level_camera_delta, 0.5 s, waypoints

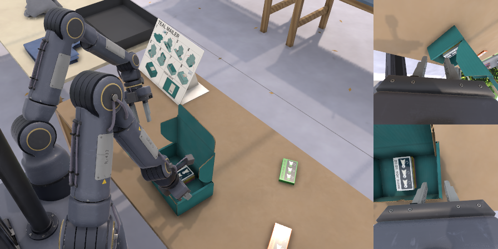R -13 988 663, 34 90 26, 58 1 -81, 40. L -171 941 956, 23 80 -55, 93 -35 -11, 40. Base. Camera 1098, 0 71 70, 100 0 0

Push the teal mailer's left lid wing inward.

R540569518502500495484 L551498502439459510500 B500500500
